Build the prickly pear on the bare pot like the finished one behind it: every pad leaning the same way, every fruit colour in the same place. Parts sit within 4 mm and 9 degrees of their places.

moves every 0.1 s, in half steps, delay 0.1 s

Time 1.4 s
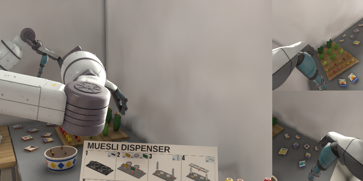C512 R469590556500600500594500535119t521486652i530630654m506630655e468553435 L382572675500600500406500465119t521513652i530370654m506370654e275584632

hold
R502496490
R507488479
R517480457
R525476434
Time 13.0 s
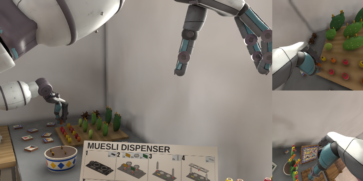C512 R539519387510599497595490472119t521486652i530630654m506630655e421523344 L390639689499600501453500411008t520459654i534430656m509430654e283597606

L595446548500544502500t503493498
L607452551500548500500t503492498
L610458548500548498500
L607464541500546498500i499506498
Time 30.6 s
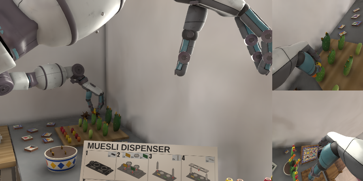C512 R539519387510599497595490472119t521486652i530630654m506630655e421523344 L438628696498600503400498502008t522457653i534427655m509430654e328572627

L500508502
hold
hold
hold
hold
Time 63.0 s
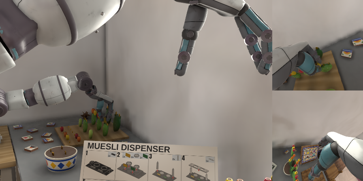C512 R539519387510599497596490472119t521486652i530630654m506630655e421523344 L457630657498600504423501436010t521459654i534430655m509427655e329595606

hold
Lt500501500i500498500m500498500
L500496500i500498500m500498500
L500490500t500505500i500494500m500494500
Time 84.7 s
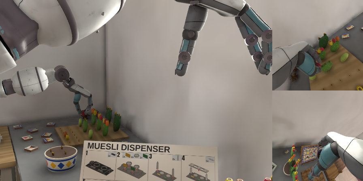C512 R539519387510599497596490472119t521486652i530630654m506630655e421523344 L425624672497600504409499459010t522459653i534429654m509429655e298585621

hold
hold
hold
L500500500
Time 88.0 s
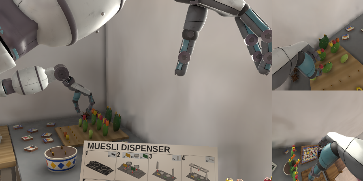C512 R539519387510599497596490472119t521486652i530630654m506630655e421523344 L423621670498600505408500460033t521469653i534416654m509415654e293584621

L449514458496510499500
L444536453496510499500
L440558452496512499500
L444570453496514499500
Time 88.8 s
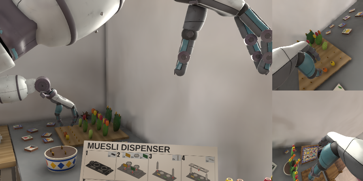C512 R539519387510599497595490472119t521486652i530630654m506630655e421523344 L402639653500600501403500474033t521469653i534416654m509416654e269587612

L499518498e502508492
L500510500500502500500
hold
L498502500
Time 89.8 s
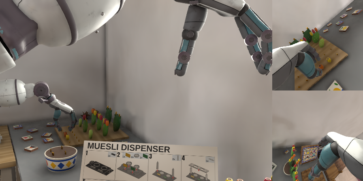C512 R539519387510599497596490472119t521486652i530630654m506630655e421523344 L402643653500600501403500476033t521469653i534416654m509416654e269588611

L500522498t500494500i500504500m500505500
L500528498498498500500i500504500
L502524500t500496500i500504500m500505500
L502518500500500500500t500496500i500504500m500505500
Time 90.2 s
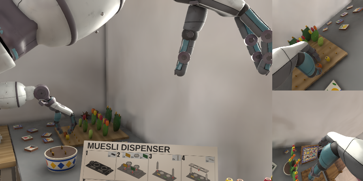C512 R539519387510599497596490472119t521486652i530630654m506630655e421523344 L402648652500600500403500474023t521464653i534420654m509421654e270590609

L500512500i500504500m500505500
Lt500496500i500504500m500505500
L500502500t500496500i500504500m500505500
Lt500496500i500505500m500505500
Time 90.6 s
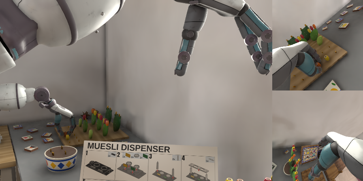C512 R539519387510599497595490472119t521486652i530630654m506630655e421523344 L402650652500600500403500474013t521460653i534425654m509427655e270590609

Lt500501500i500505500m500505500
Li500505500m501500500
Lt500497499i499500500m500501499
L500498500t501491498i499500499m500502498
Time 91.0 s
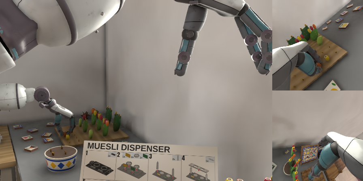C512 R539519387510599497595490472119t521486652i530630654m506630655e421523344 L402650652500600500403500474011t521461653i534429655m509429655e270590609

L498486500t501493499m500502499
L502468500
L511448507t500496499
L523432514500504502500
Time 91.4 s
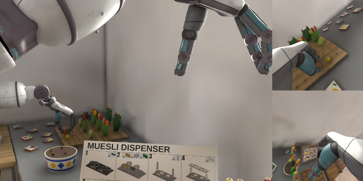C512 R539519387510599497595490472119t521486652i530630654m506630655e421523344 L403643653500600500403500474010t522458653i533427654m509429655e271588611

L543418527501508502500
L563414538501512502500i500503500
L576422542503518503500
L579440540503520503500t500495499i500503499m500503499
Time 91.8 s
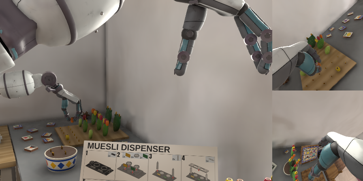C512 R539519387510599497595490472119t521486652i530630654m506630655e421523344 L415626660498600502401499484010t522458653i534427655m509429655e284581622

L569464536502516500500
L554482530502510500500t500494499
L534500519
L518510509502502499500
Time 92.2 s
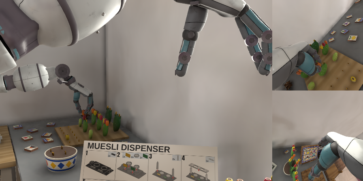C512 R539519387510599497596490472119t521486652i530630654m506630655e421523344 L427621666497600504400497492009t522458653i534427654m509429655e298578626

L507512504
L503506503
hold
hold
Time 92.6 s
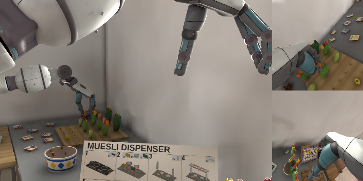C512 R539519387510599497595490472119t521486652i530630654m506630655e421523344 L428623667498600504400498492009t522458653i534427654m509429655e299579625

hold
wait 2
L498506501
L498512501
L498514501
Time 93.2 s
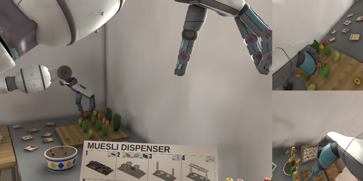C512 R539519387510599497596490472119t521486652i530630654m506630655e421523344 L428625667498600504400498492009t522458653i534427654m509429655e299579625

L500510502
L500510502
L500510500
L500510500
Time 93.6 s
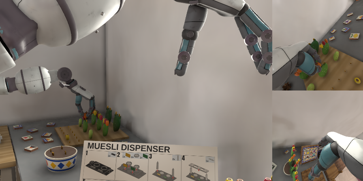C512 R539519387510599497595490472119t521486652i530630654m506630655e421523344 L428627667498600504400498492009t522458653i534427654m509429655e299580625

L500508500
L500506500
hold
hold
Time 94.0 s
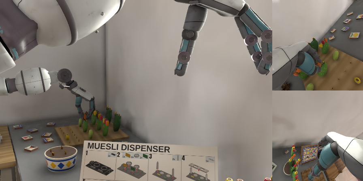C512 R539519387510599497595490472119t521486652i530630654m506630655e421523344 L428628667498600505400498492009t522458653i534427654m509429655e299580624

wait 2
L500508500t500497499i500501500m500502499
L500514500t501500500i500501500m500501500
Lt500501500i500499500m500499500
Lt500501500
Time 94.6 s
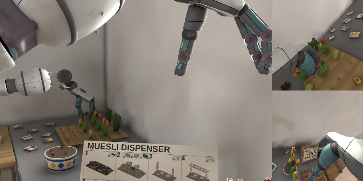C512 R539519387510599497596490472119t521486652i530630654m506630655e421523344 L428630667498600504400498492010t522459654i534427655m510429655e299581624

Li500498500m500498500
L500498500t500501500i500498500m500498500
L500492500t500505500i500495500m500494500
L500484500t500507500i500492500m500491500
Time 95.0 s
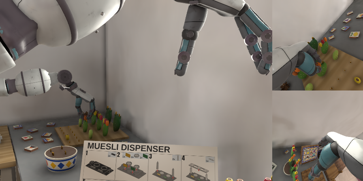C512 R539519387510599497595490472119t521486652i530630654m506630655e421523344 L428629667498600505400498492014t522460654i534425655m510426655e299581624

L500474500t500509500i500491500m500490500e501498502
L499464498500498500500t500506500
L492460490
L486462482500498500500
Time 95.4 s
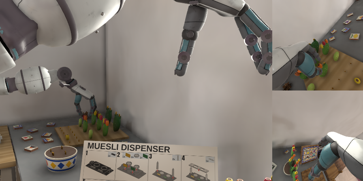C512 R539519387510599497596490472119t521486652i530630654m506630655e421523344 L428623667498600505400498491032t522469654i534416655m510416655e298579625

L475480469498496500500
L464498456498494500500
L452518443498492500500i499500500
L447536433496490499500
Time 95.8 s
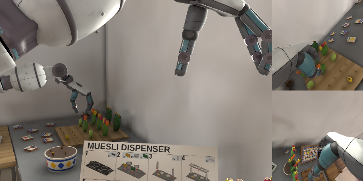C512 R539519387510599497596490472119t521486652i530630654m506630655e421523344 L421620659498600504401499488033t522469654i534415655m510416655e288580623

L445558431496488499500
L450572436496486499500
L461574449497488497500e454542445
L472566464497490497500
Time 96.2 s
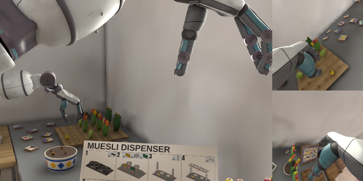C512 R539519387510599497596490472119t521486652i530630654m506630655e421523344 L410632645499600501402500479033t522469654i533415655m510416655e274587613

L484550480498494500500
L494536490
L499520498
L498510500
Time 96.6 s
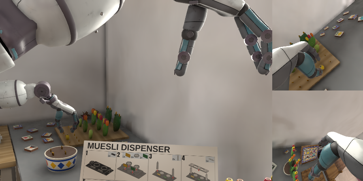C512 R539519387510599497595490472119t521486652i530630654m506630655e421523344 L407642641500600500403500475033t522469654i533415655m510415655e272591609

L500504500
hold
L500500500
hold
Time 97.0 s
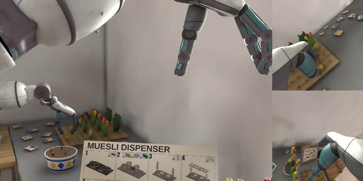C512 R539519387510599497595490472119t521486652i530630654m506630655e421523344 L407643641500600500403500475033t522469654i533415655m510415655e272591609

hold
L500510500t500497500i500502500m500503500
L500520498500498500500t500493500i500505500m500506500
L500526498
L500524500t500494500i500505500m500506500
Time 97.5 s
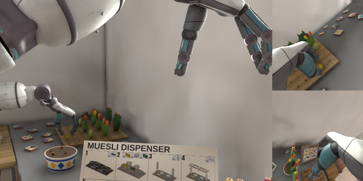C512 R539519387510599497596490472119t521486652i530630654m506630655e421523344 L407646641500600500403500474026t522465654i533418655m510419655e272592607

L502518500t500495500i500505500m500506500
L500512500t500495500i500505500m500506500
L500506500t500495500i500505500m500506500
Lt500494500i500505500m499506500
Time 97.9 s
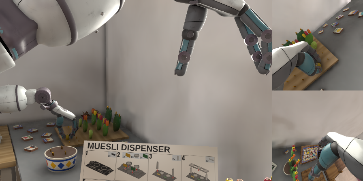C512 R539519387510599497596490472119t521486652i530630654m506630655e421523344 L407649641500600500403500474014t522459654i533424655m510426655e272593607

Lt499499499i500505500m499501499
Lt500497499i500501500m500502499
Lt500493498i500502499m500503498
Li500501499
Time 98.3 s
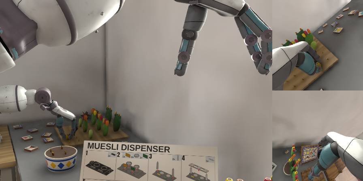C512 R539519387510599497595490472119t521486652i530630654m506630655e421523344 L407649641500600500403500474010t521458654i534427655m509428655e272593607

L500498500t501494498
L500488500
L502472500i499503499
L507452506500504500500
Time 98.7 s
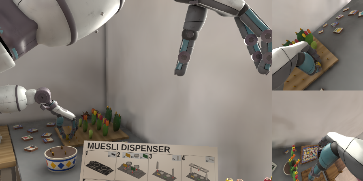C512 R539519387510599497596490472119t521486652i530630654m506630655e421523344 L407648641500600500403500474009t522457653i534426655m509429655e272592607

L515436514501506502500
L532424529501510502500
L550422541501512502500
L561426554501514502500
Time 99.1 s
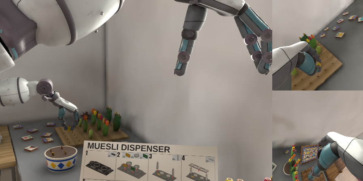C512 R538519386510599497595490472119t521486652i530630654m506630655e421523344 L412634645499600502402499480009t522457653i534426655m509429655e279586617

L566434558502512500500
L559448552502510500500
L549464545502510500500
L537484534502508500500t500494499i499504499
